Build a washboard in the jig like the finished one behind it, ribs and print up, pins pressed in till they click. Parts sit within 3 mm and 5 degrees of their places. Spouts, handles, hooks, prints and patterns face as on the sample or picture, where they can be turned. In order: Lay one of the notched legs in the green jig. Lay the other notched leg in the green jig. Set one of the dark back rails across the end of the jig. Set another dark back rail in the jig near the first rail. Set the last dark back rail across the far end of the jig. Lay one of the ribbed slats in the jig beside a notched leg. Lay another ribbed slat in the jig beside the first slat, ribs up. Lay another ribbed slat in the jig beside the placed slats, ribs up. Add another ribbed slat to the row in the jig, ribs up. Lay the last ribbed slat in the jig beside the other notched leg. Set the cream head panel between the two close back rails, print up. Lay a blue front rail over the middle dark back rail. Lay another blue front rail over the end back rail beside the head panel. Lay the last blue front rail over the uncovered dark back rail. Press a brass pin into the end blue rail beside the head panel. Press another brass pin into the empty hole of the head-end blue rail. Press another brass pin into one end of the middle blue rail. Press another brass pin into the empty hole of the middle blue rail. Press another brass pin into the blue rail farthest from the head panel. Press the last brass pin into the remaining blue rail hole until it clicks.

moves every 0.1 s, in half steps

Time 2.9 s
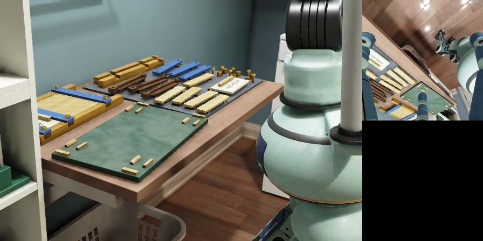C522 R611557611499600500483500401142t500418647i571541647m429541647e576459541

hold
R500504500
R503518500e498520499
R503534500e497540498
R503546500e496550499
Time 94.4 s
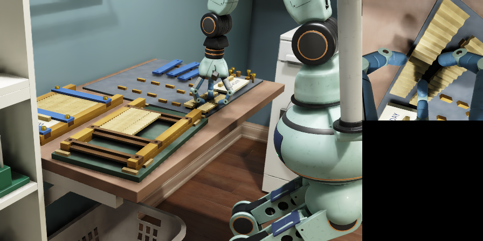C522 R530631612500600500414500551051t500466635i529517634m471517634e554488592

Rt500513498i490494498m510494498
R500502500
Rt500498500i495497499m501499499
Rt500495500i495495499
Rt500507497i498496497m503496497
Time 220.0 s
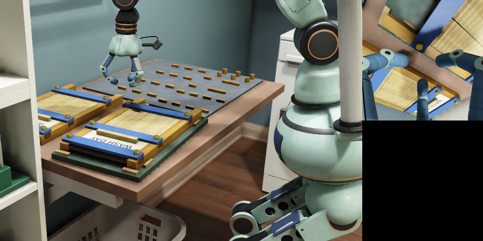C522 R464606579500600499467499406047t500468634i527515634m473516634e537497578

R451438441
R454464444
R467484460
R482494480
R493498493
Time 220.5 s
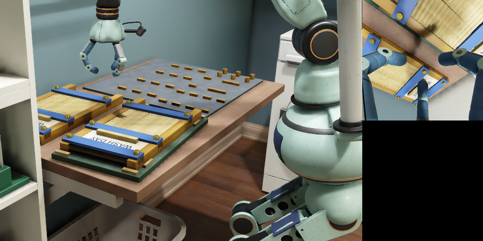C522 R454596567500600499467499406051t500466634i529517635m471517634e534500574

hold
R500500500
hold
hold
hold
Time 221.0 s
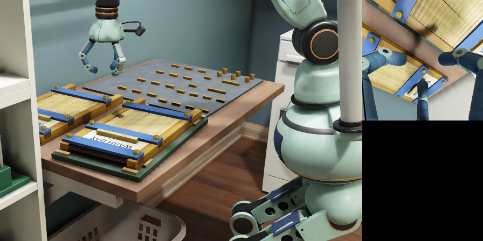C522 R454596567500600499467499406051t500466634i529517635m471517634e534500574

hold
hold
hold
hold
hold
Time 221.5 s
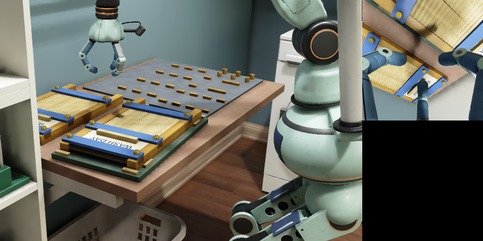C522 R454596567500600499467499406051t500466634i529517635m471517634e534500574

done
